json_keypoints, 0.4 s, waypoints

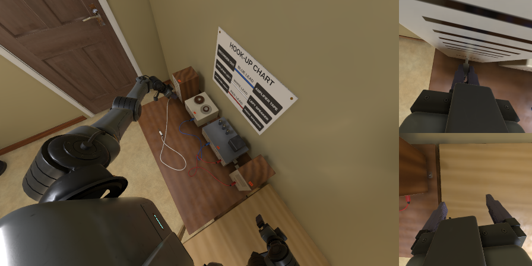R 335 -268 140, 34 0 -94, 1 -100 0, 94. L 496 673 57, 47 -9 -88, -18 -98 0, 12. Base. Head 49 66. Camera 199 45 865, 27 31 -91, 75 -66 0
{"right": {"points": [294.4, -268.4, 252.8, 334.9, -211.1, 140.0, 335.8, -325.1, 140.0]}, "left": {"points": [439.4, 683.5, 162.3, 493.0, 657.1, 57.0, 498.9, 688.9, 57.0]}, "base": [0.0, 0.0, 0.000], "head": [0.852, 1.149]}

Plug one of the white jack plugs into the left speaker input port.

{"right": {"points": [296.2, -268.6, 253.6, 336.9, -211.3, 140.8, 337.7, -325.3, 140.9]}, "left": {"points": [448.9, 681.7, 163.9, 505.2, 661.1, 59.4, 508.8, 680.8, 59.4]}, "head": [0.850, 1.149]}
